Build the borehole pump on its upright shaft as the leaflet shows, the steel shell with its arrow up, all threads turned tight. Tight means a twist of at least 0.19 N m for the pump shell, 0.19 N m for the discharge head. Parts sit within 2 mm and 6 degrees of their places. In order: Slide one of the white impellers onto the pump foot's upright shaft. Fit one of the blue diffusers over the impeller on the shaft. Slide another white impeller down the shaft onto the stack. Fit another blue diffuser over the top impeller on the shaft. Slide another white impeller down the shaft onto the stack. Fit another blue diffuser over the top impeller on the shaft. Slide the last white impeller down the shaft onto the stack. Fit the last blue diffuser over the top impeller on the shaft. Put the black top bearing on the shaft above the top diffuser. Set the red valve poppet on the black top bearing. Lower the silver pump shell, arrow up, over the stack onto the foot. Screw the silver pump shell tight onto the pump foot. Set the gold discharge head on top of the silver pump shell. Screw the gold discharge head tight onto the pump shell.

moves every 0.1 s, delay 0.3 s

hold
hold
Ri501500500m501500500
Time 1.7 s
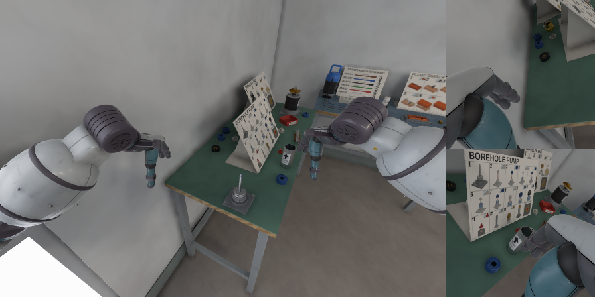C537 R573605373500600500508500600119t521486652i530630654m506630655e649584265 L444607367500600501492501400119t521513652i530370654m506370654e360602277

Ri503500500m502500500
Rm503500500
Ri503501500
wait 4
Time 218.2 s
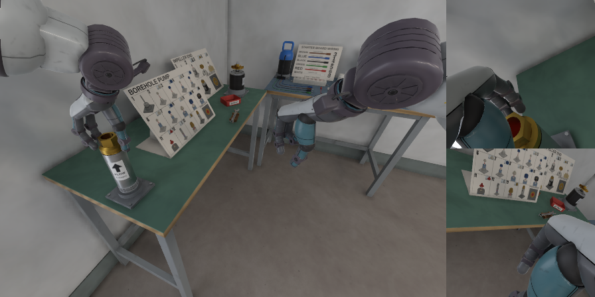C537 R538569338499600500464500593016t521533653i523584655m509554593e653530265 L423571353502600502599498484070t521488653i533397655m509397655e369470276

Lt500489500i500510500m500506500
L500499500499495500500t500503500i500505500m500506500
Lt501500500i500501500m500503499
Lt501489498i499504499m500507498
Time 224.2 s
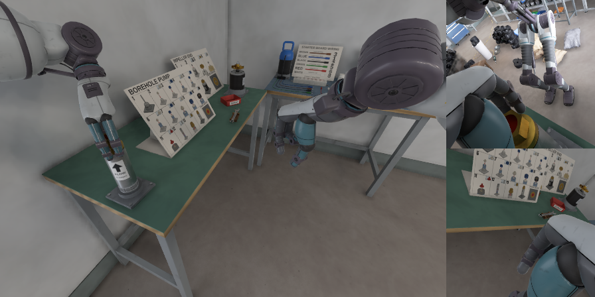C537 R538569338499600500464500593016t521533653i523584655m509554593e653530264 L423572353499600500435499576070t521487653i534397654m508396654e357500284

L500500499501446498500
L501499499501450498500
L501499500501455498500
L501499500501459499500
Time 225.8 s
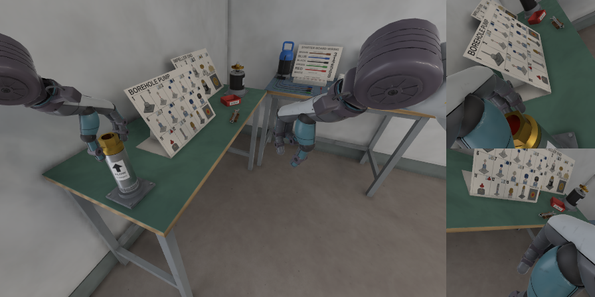C537 R538569338499600500464500593016t521533653i523584655m509554593e653530265 L423572353502600499495499400070t521487653i534397654m508396654e337498247

L502499500500446502500
L502499500499444502500
L500500501499443502500e552469549
L500500501499443502500
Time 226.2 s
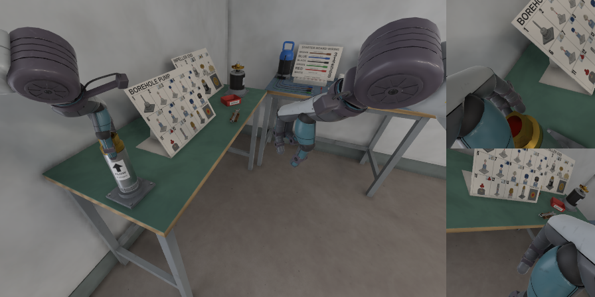C537 R538568338500600500464500593016t521533653i523584655m509554593e653530265 L423572353502600500558499419070t521487653i534397654m508396654e346490260

L500500500498443501500
L500499500498443501500t500496500i500504500m501503500
L500499500498443501500t500492500i500507500m501506500
L501499500498455501500t500489500i500510500m500510500e521502522
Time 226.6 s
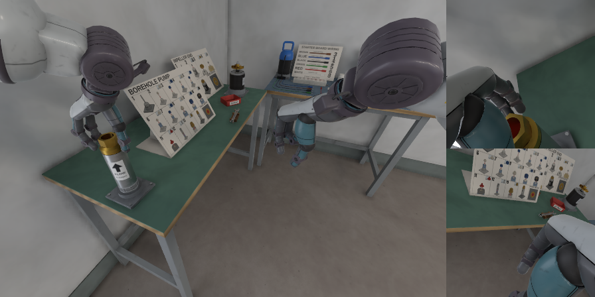C537 R538568338500600500464500593016t521533653i523584655m509554593e653530264 L423572353502600501599498484070t521487653i534397654m508396654e365478277

L501500500498476501500t500490500i500506500m500511500
Lt500502500i500505500m500504500
Lt501502500i500501500m500499500
Lt502491499i500504500m500503500
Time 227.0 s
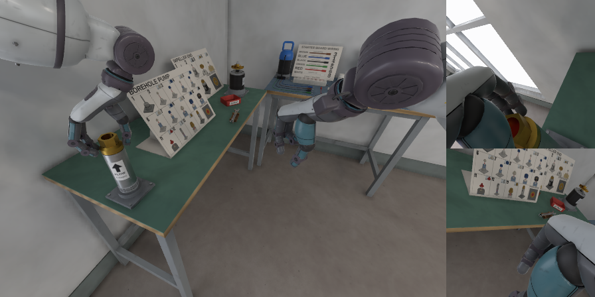C537 R538569338499600500464500593016t521533653i523584655m509554593e653530264 L423572353501600501586498550055t521480653i534405654m509404654e377476288

Lt502479497i499508499m499508498
Lt502471495i499512498m499512497
L499500500500511500500
L499500500501532500500t503472494i499514497m500513496
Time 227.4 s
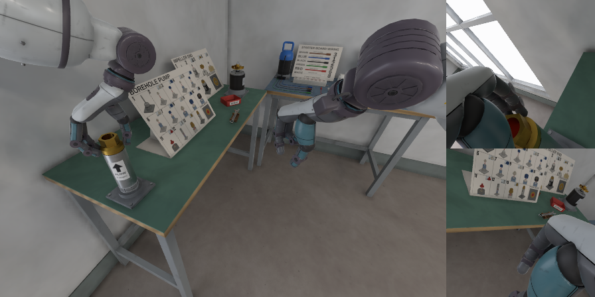C537 R538569338499600500464500593016t521533653i523584655m509554593e653530265 L423572353501600500586499552052t521480653i534408655m509407654e378476289

L499500500501550500500e478500479
L499500500501557500500t503473495m500513497
L499500500501558500500t502474495i499513498m500512497
L499500500501558500500t502475495m500511497
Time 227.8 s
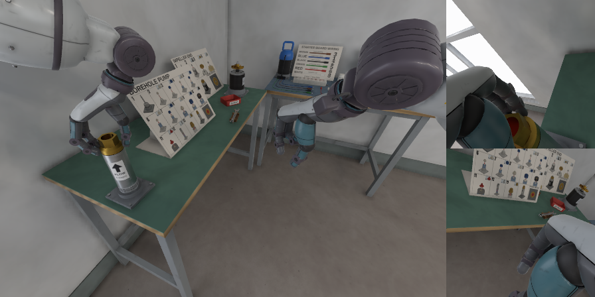C537 R538569338499600500464500593016t521533653i523584655m509554593e653530264 L423572353501600500596499527049t521478653i534409654m509408654e376475287

L499501499501558500500t502476495i499511498e449528456
L499501499501557499500t502477496m500509498
L499501499501555499500t501479496i498510498
L499501499501552499500m499508498
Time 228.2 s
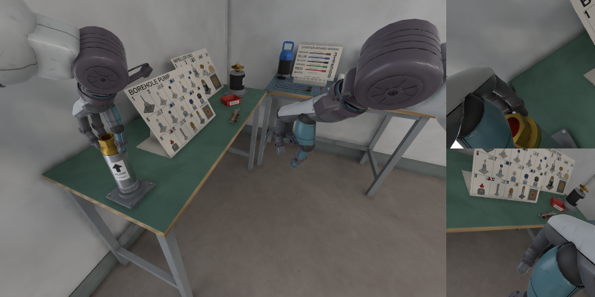C537 R538569338499600500464500593016t521533653i523584655m509554593e653530264 L423572353500600499586499450050t521479653i534410655m509408654e363478275

L499501500501549499500t499480496i499510498
L499502500501545498500t499481497i499510498
L498502500501542498500t499480497
L498502499501540498500
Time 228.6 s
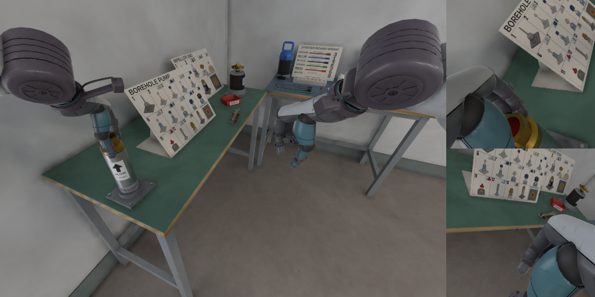C537 R538569338499600500464500593016t521533653i523584655m509554593e653530264 L424572353500600499529499404050t523479653i534409655m509408654e344493258

L498502500501538499500
L498502500501537499500
L498502500500536499500
L498502500500536499500t499480496i499512498m500510497
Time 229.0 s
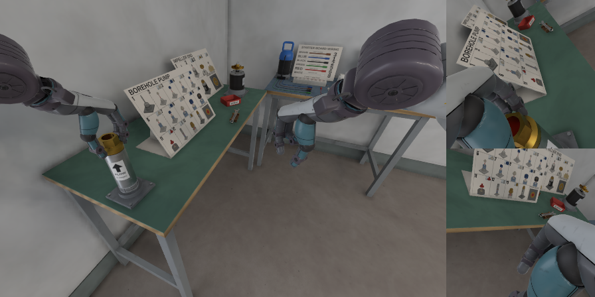C537 R538569338499600500464500593016t521533653i523584655m509554593e653530265 L424572353500600500466500406050t522478653i534408655m508408654e333509246

L498502501500536499500
L498502501500536499500
L498502500500538499500
L498502501500540500500t498480496m500511497
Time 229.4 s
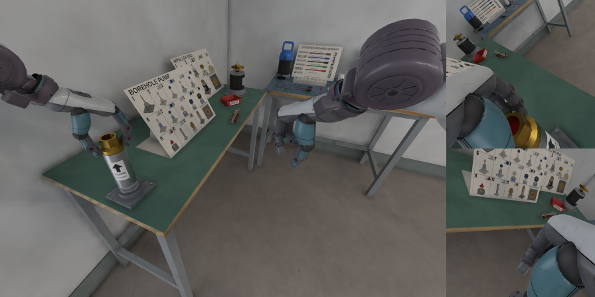C537 R538569338499600500464500593016t521533653i523584655m509554593e653530265 L424572353500600501430501429050t522478653i534408655m509407654e333512246

L498502501500543500500t499480496i498513497m500512497
L498502501499548500500
L498502501499552500500
L498502501499555500500e530491551
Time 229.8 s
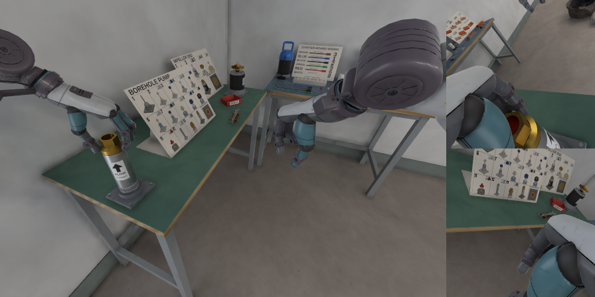C537 R538569338499600500464500593016t521533653i523584655m509554593e653530265 L424572353500600501402501482050t521477653i534407655m509407654e337510257

L498501501500557501500t501479496i498514498m500513497
L499501501500558501500t501478496m500514497
L499501501500558501500t502478496
L499501501499557502500e537484538
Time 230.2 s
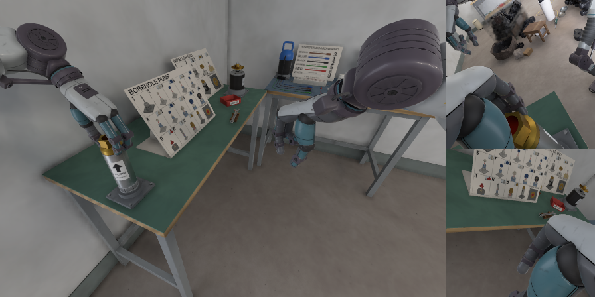C537 R538569338499600500464500593016t521533653i523584655m509554593e653530265 L423572352502600501411501545050t520477653i534408654m509406654e345507270

L499501501500557502500
L499501501500558502500t503480497i499513498m500512497
L499501500500558502500i499512498
L499501500501558502500t503480497m500511497
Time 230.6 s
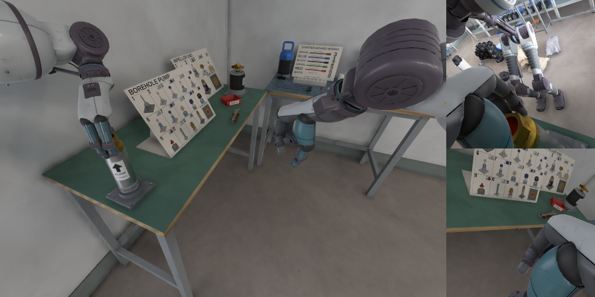C537 R538569338499600500464500593016t521533653i523584655m509554593e653530265 L423572353502600501479500598050t519478653i533408655m509407655e361501289

L500501500501553501500t502485498i499508499m500508498
L499501500500534501500t500495500i500502500m500502500
Lt500499500i500499500m500499500
Lt499500500i500499500
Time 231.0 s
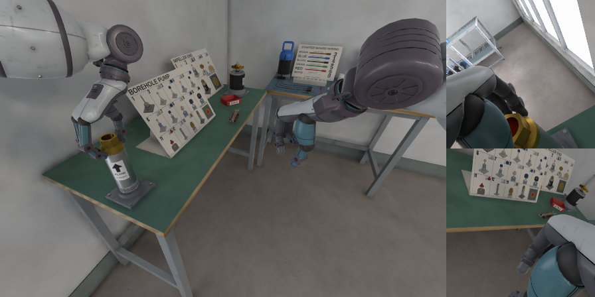C537 R538569338499600500464500593016t521533653i523584655m509554593e653530264 L423572353502600500548499588050t520479653i534409655m509408654e367499294

L500501500i500498500m500498500
Lt500499500m500498500
L500500500t500502500i500497500m500496500
Lt501505499i500493500m500494500
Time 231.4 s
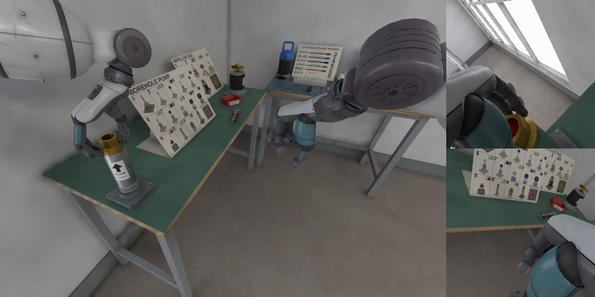C537 R538569338499600500464500593016t521533653i523584655m509554593e653530264 L423572353501600500565499576054t519481654i534408655m509407654e368497294

L500500500500497500500t502508499i500490500m500492500
L500500500500479500500t502506500
L500501500500459500500t501502500
L499501500500447500500
L499501500499445500500
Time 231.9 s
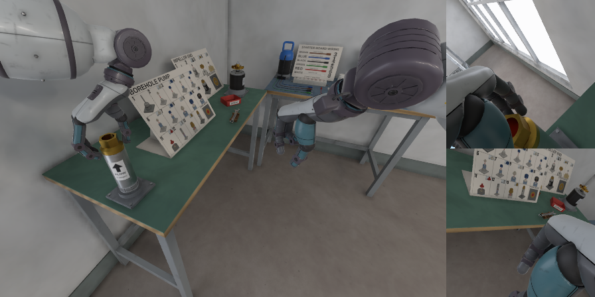C537 R538569338499600500464500593016t521533653i523584655m509554593e653530265 L423572353501600500563499577065t520486653i534401655m509400655e368497294

L499500500499444499500
L499500500500444499500
L499499500500444499500
L500499499500445498500
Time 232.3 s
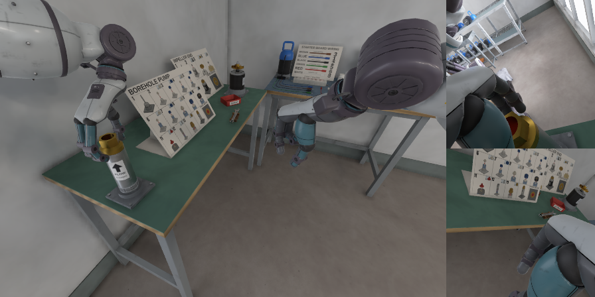C537 R538569338499600500464500593016t521533653i523584655m509554593e653530264 L423572353500600501505499600071t521488653i534397655m509397654e365499292

L500500499500445498500
L499500499500444498500
L499500500500444498500
L500500500501445498500
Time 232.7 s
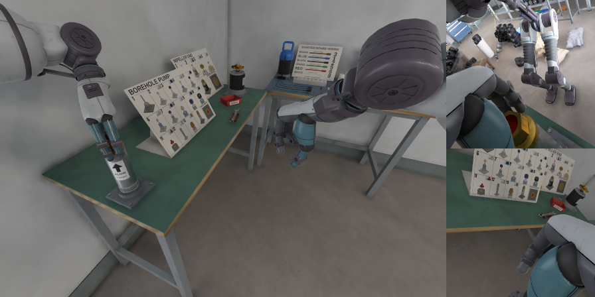C537 R538569338499600500464500593016t521533653i523584655m509554593e653530264 L423572353499600500434499575071t521488653i534397655m509397654e355502282

L501499500501449499500
L501499499501453499500
L501499499501457499500e482513464
L501499500502460499500
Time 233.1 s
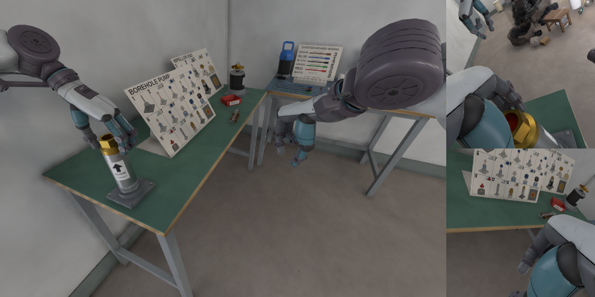C537 R538569338499600500464500593016t521533653i523584655m509554593e654530264 L423573353499600499400499508071t521488653i534397655m509397654e342506264

L501499500502463499500
L501499500502464499500
L501499500501465500500
L501499500501466500500
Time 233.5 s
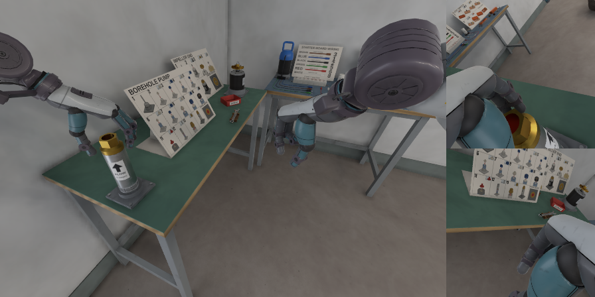C537 R538569338499600500464500593016t521533653i523584655m509554593e653530264 L423572353500600499418500443071t521488653i534397655m509397654e334509248

L501499500501466500500
L501499500501464500500e505489504
L501499500500463501500e504497512
L501500500500462501500e505504520
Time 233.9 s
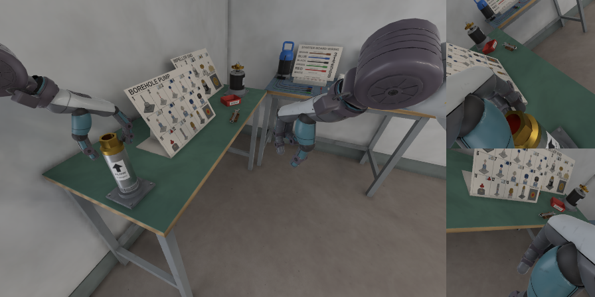C537 R538569338499600500464500593016t521533653i523584655m509554593e653530265 L423572353501600499454500411071t521488653i534397655m509397654e335504245

L500500501500458501500
L500500501500454501500t500497500i500501500m500501500e524469534
L502498500500450501500t500493500i500505500m500505500
L502499500500449502500t500490500i500508500m500508500
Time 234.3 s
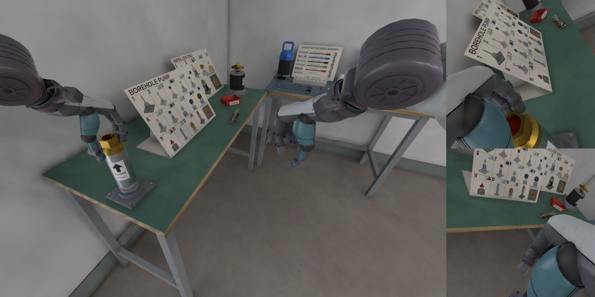C537 R538569338499600500464500593016t521533653i523584655m509554593e653530265 L423572353502600499504499400071t521488653i534397655m509397654e337503251

L501498501500464502500t500489500i500510500m500511500
L501500500500484502500t500499500i500501500m500501500
L499500500t501493499i500502499m500501499
Lt503483498i499505499m500505498
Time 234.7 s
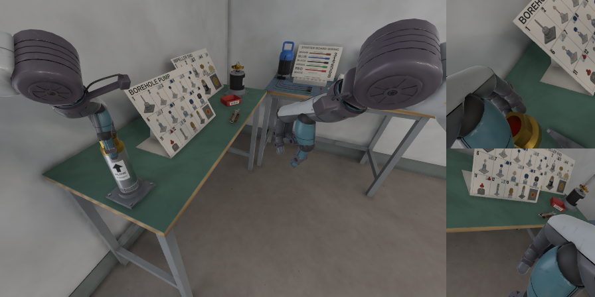C537 R538569338500600500464500593016t521533653i523584655m509554593e653530265 L423572353503600500560498420061t521482653i534401655m509401655e348490263

Lt503474495i499511498m499510497
hold
L499500502500509500500t502472494i499513498m500512498
L499500501500529500500
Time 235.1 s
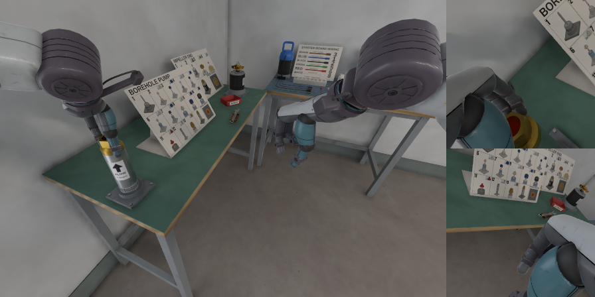C537 R538569338499600500464500593016t521533653i523584655m509554593e654530265 L424572353501600500570499429053t522479653i534406654m509406654e352486267

L498500501500545500500
L498501501501550499500
L499501501501548499500t502473494
L500501501501544499500
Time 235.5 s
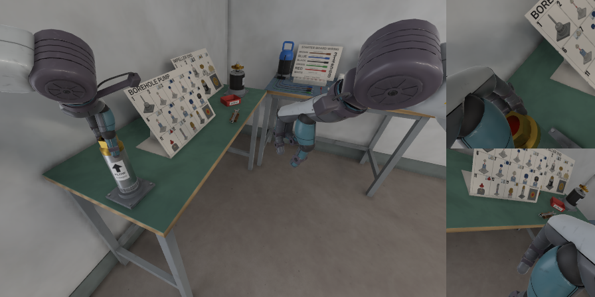C537 R538569338499600500464500593016t521533653i523584655m509554593e653530264 L423572352500600500551499414050t521478653i534407654m509408654e344493259

L500501501501541499500
L499501500501539498500t501474495i499512498m499510497
L499501500500538498500
L499501501500537499500
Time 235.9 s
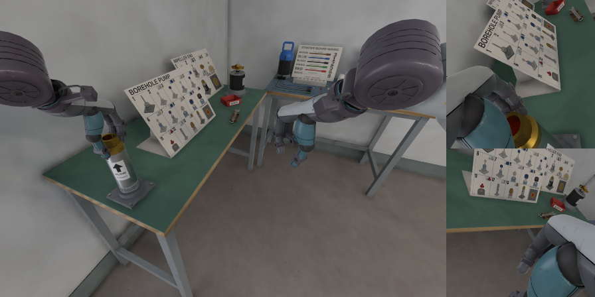C537 R538569338499600500464500593016t521533653i523584655m509554593e654531265 L424572353500600500496500400050t522478653i534407654m509408654e336505250

L500501501500537499500
L499502500500537499500t501476495i499512498
L499502500500537499500
L499502500500538499500t501477495
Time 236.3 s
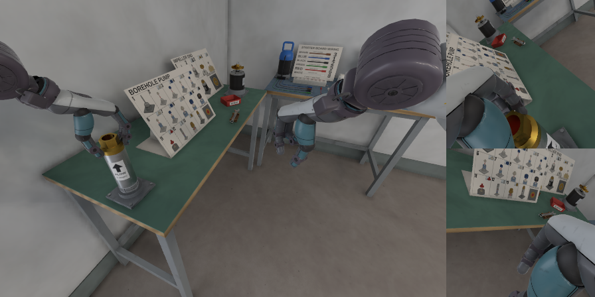C537 R538569338499600500464500593016t521533653i523584655m509554593e653530265 L423572353500600500446500416049t522477653i534407654m509407654e333512245

L499502500500539499500
L499501500500536500500e511497527
L499501500499532500500
L499501500499530500500
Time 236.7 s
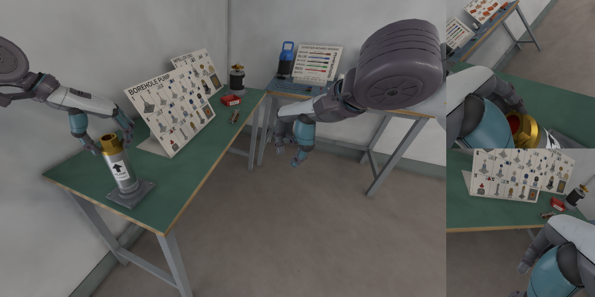C537 R538569338499600500464500593016t521533653i523584655m509554593e653530265 L423572353500600501412501453049t521477653i534406654m509407654e334512250

L499501500500529500500t502476495i498513498m500512497
L499501500500529500500
L499501499499529500500
L499501499499530501500
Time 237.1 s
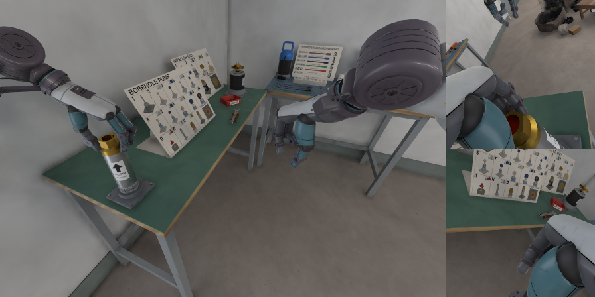C537 R538569338499600500464500593016t521533653i523584655m509554593e653530264 L423572353501600501400501497049t522476653i534406654m508407654e339510260

L499501499500529501500
L499501499500523501500t498476495i499515498
L498501498499516500500
L499500499500493500500t492476494
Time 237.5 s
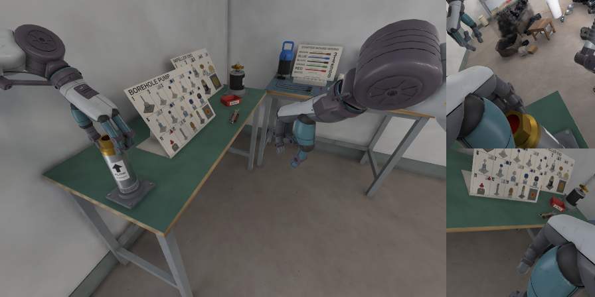C537 R538569338499600500464500593016t521533653i523584655m509554593e653530264 L423572353501600501409501541049t525476653i533405655m508407654e346507273

L499500499500489500500t490476494i500515497m502511497
hold
hold
hold
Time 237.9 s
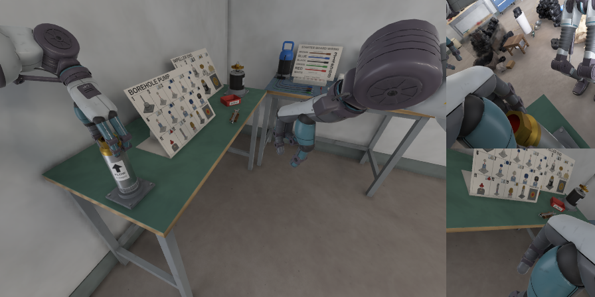C537 R538569338499600500464500593016t521533653i523584655m509554593e653530264 L424572353501600500413501550049t528476653i533406655m507408654e347506274

Lt497488498i499507499m501507498
Lt499500500i499500500m499500500
L500500500500502500500t500501500i500499500m500499500
Lm500499500
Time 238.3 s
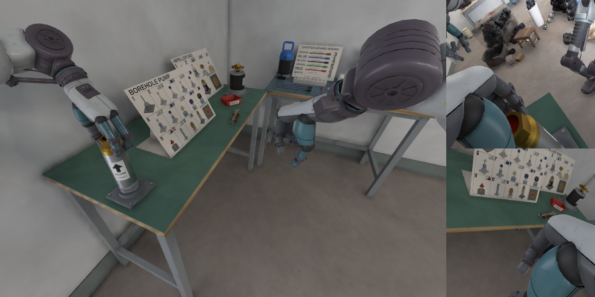C537 R538569338499600500464500593016t521533653i523584655m509554593e653530264 L424572353501600501410501544049t524476653i534406655m508406654e346507273

Lt499500500i500499500m500499500
Lt499500500m500499500
Lt499505500i500495500m500495500
L500498500t498503500i500498500m501497500
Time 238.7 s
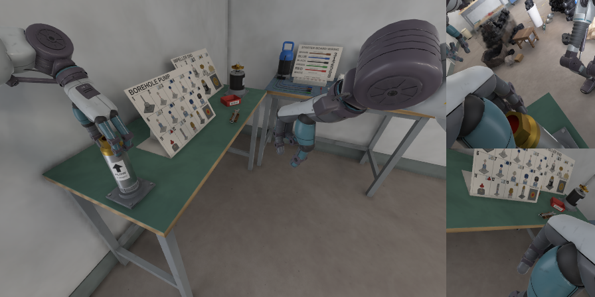C537 R538569338499600500464500593016t521533653i523584655m509554593e653530264 L424572353501600501411501546053t525478653i534404655m508405654e347507273

L500487501t498506500i500496500m501495500
L500473501t498507500i500494500m501494500
L501460500t498509500i500491500m501491500
L504454498t499511500i500490500m501489500
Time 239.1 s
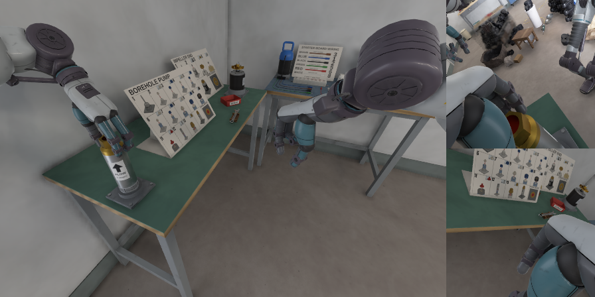C537 R538569338499600500464500593016t521533653i523584655m509554593e653530264 L424572353501600501411501546060t524481653i534401655m508401654e347507273

L510451496t499510500i500491500m500490500
L516454494m500495500
L524461489m500498500
L531468487
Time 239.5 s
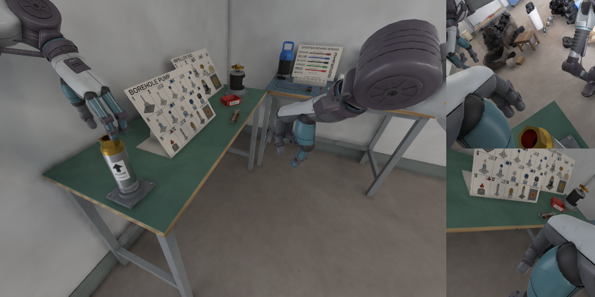C537 R538569338499600500464500593016t521533653i523584655m509554593e653530265 L425555353502600501411501546081t522492653i534391655m509390654e348502272

L531477487
L525485489
L514494493
hold
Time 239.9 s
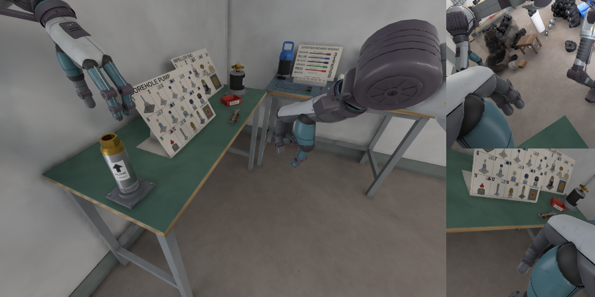C537 R538569338499600500464500593016t521533653i523584655m509554593e653530265 L435540348501600501411500546090t521497653i534387655m509387654e351495272

L500500500500499499500
L499500501
hold
hold
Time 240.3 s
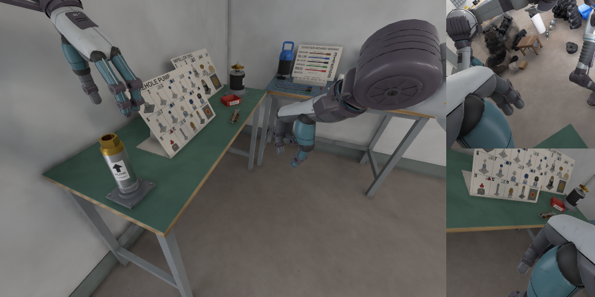C537 R538569338499600500464500593016t521533653i523584655m509554593e653530265 L440538345501600501411500546090t521497653i534387655m509387654e352492272

hold
hold
hold
hold
